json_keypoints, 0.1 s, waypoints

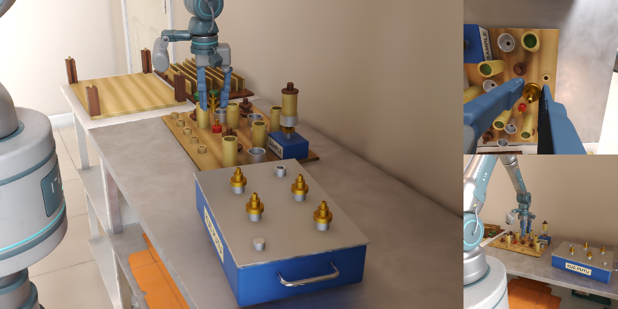R 516 167 139, 0 2 -100, -100 1 0, 30. Base. Camera 456 -1042 572, 9 90 -43, 99 -10 -1
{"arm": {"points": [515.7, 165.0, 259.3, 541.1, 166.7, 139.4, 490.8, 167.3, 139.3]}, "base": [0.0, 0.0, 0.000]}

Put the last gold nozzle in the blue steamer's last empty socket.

{"arm": {"points": [529.5, 132.0, 259.9, 540.7, 132.1, 139.9, 519.3, 133.5, 139.8]}, "base": [0.3, 0.1, 0.000]}
